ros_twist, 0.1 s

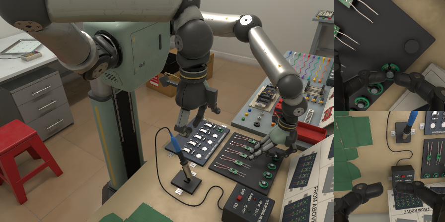R 468 -265 311, 1 0 -100, 1 100 0, 16, tips 0 -18 129, 23 99 133, 0 16 131, -23 99 133. L 645 73 19, -4 -2 -100, 86 52 -5, 9, tips 0 15 129, 23 -83 144, 0 -12 131, -23 -100 132. Base. Camera 698 -694 711, -48 67 -57, 83 56 -4

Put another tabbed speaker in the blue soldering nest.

right_twist: {linear: {x: 0.000, y: 0.000, z: 0.000}, angular: {x: 0.00, y: 0.00, z: 0.00}}
right_gripper: {position: 0.016}
right_thumb: {thumb_x: 0.000, thumb_y: 0.000, thumb_z: 0.000}
right_index: {index_x: 0.000, index_y: 0.000, index_z: 0.000}
right_middle: {middle_x: 0.000, middle_y: 0.000, middle_z: 0.000}
right_ring: {ring_x: 0.000, ring_y: 0.000, ring_z: 0.000}
left_twist: {linear: {x: -0.098, y: 0.002, z: 0.069}, angular: {x: 0.00, y: 0.00, z: 0.35}}
left_gripper: {position: 0.005}
left_thumb: {thumb_x: 0.000, thumb_y: 0.000, thumb_z: 0.000}
left_index: {index_x: 0.000, index_y: -0.014, index_z: -0.010}
left_middle: {middle_x: 0.000, middle_y: 0.000, middle_z: 0.000}
left_ring: {ring_x: 0.000, ring_y: 0.000, ring_z: 0.000}
cmd_vel: {linear: {x: 0.000, y: 0.000}, angular: {z: 0.00}}
